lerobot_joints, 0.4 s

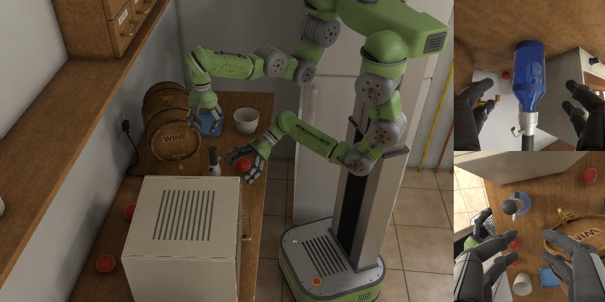R joints -19 36 74 6 68 -157 117, 587 -23 349, 0 0 -100, 87 -50 0, 36, tips 19 -26 146, 18 26 147, -18 26 147, -18 -26 146. L joints -51 -21 29 96 98 93 127, 484 16 140, 83 23 -50, -26 96 0, 106, tips 19 61 147, 18 -61 146, -18 -61 146, -18 61 147. Torso joints 817. Base. Camera 849 1197 1286, -20 -74 -65, -95 30 -4
{"right_j1.pos": -19.0, "right_j2.pos": 36.1, "right_j3.pos": 74.0, "right_j4.pos": 6.2, "right_j5.pos": 68.4, "right_j6.pos": -157.5, "right_j7.pos": 117.3, "right_grip.pos": 29, "right_thumb_x.pos": 18.7, "right_thumb_y.pos": -25.9, "right_thumb_z.pos": 146.4, "right_index_x.pos": 18.4, "right_index_y.pos": 26.1, "right_index_z.pos": 146.7, "right_middle_x.pos": -18.4, "right_middle_y.pos": 26.0, "right_middle_z.pos": 146.6, "right_ring_x.pos": -18.4, "right_ring_y.pos": -26.3, "right_ring_z.pos": 146.4, "left_j1.pos": -51.1, "left_j2.pos": -20.6, "left_j3.pos": 29.4, "left_j4.pos": 95.9, "left_j5.pos": 98.1, "left_j6.pos": 93.2, "left_j7.pos": 127.1, "left_grip.pos": 84, "left_thumb_x.pos": 18.6, "left_thumb_y.pos": 61.0, "left_thumb_z.pos": 146.6, "left_index_x.pos": 18.4, "left_index_y.pos": -60.8, "left_index_z.pos": 146.3, "left_middle_x.pos": -18.4, "left_middle_y.pos": -61.1, "left_middle_z.pos": 146.3, "left_ring_x.pos": -18.4, "left_ring_y.pos": 61.0, "left_ring_z.pos": 147.0, "t1.pos": 817.3, "forward.pos": 0.0, "left.pos": 0.0, "turn_left.pos": 0.0}

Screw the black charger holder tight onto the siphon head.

{"right_j1.pos": -19.0, "right_j2.pos": 36.1, "right_j3.pos": 74.0, "right_j4.pos": 6.2, "right_j5.pos": 68.4, "right_j6.pos": -157.5, "right_j7.pos": 117.3, "right_grip.pos": 29, "right_thumb_x.pos": 18.4, "right_thumb_y.pos": -26.6, "right_thumb_z.pos": 147.3, "right_index_x.pos": 18.4, "right_index_y.pos": 26.5, "right_index_z.pos": 146.1, "right_middle_x.pos": -18.4, "right_middle_y.pos": 25.4, "right_middle_z.pos": 146.7, "right_ring_x.pos": -18.4, "right_ring_y.pos": -26.6, "right_ring_z.pos": 147.0, "left_j1.pos": -51.4, "left_j2.pos": -20.5, "left_j3.pos": 29.5, "left_j4.pos": 95.8, "left_j5.pos": 97.8, "left_j6.pos": 93.7, "left_j7.pos": 127.0, "left_grip.pos": 85, "left_thumb_x.pos": 18.6, "left_thumb_y.pos": 61.2, "left_thumb_z.pos": 146.6, "left_index_x.pos": 18.4, "left_index_y.pos": -61.5, "left_index_z.pos": 146.2, "left_middle_x.pos": -18.4, "left_middle_y.pos": -61.1, "left_middle_z.pos": 146.2, "left_ring_x.pos": -18.4, "left_ring_y.pos": 61.3, "left_ring_z.pos": 147.0, "t1.pos": 817.3, "forward.pos": 0.1, "left.pos": 0.0, "turn_left.pos": 0.0}
